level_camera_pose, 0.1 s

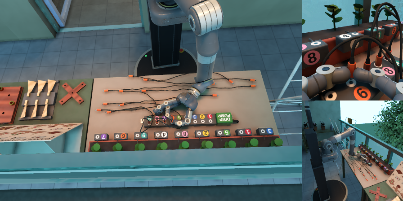R 41 957 315, -64 16 -76, -76 2 65, 3, tips 0 -16 158, 30 94 176, 0 11 160, -30 94 176. Base. Camera 1009, -6 91 41, 100 7 0
R510739329436516424424502565003t500500500i500500500m500500500r500500500 B500500500

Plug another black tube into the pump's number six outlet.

R510740329437516424424502565000t500511494m500483490
